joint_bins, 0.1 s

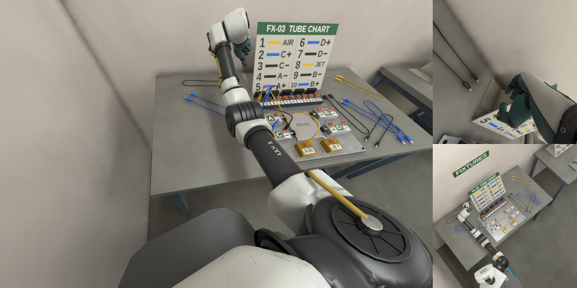R joints 74 14 51 -25 -80 -6, 689 -483 138, -17 -50 -85, 95 -32 0, 11, tips 18 29 107, 17 65 108, 7 44 75, -10 40 66, -21 40 60. Torso joints 208. Base. Head -27 48. Camera 144 -39 486, 46 -30 -84, -44 -89 8

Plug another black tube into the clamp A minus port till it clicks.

126 124 122 120 134 129 28 128 128 128 128 128 128 128 128 128 128 128 128 128 128 128 128 128 128 128 128 128
